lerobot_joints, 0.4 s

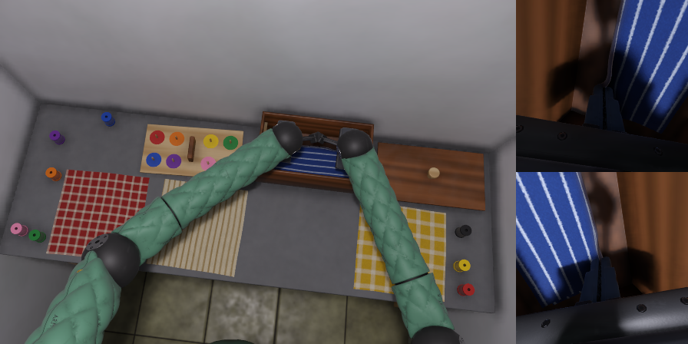R joints 20 28 -25 82 25 -74 -63, 822 -364 33, 30 -4 -95, 94 -14 31, 2. L joints 45 -1 -69 58 27 -69 -41, 846 -192 32, 30 -4 -95, -94 13 -31, 2. Torso joints 939. Camera 363 -103 1288, 30 -1 -95, -2 -100 1
{"right_j1.pos": 20.2, "right_j2.pos": 28.5, "right_j3.pos": -25.3, "right_j4.pos": 82.2, "right_j5.pos": 25.3, "right_j6.pos": -73.9, "right_j7.pos": -62.8, "right_grip.pos": 2, "left_j1.pos": 45.3, "left_j2.pos": -0.9, "left_j3.pos": -68.5, "left_j4.pos": 57.9, "left_j5.pos": 27.5, "left_j6.pos": -69.3, "left_j7.pos": -40.8, "left_grip.pos": 1, "t1.pos": 938.5}

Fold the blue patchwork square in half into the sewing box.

{"right_j1.pos": 20.1, "right_j2.pos": 28.5, "right_j3.pos": -25.4, "right_j4.pos": 82.2, "right_j5.pos": 25.1, "right_j6.pos": -73.7, "right_j7.pos": -62.7, "right_grip.pos": 13, "left_j1.pos": 45.3, "left_j2.pos": -1.0, "left_j3.pos": -68.5, "left_j4.pos": 57.9, "left_j5.pos": 27.5, "left_j6.pos": -69.3, "left_j7.pos": -40.8, "left_grip.pos": 12, "t1.pos": 938.5}
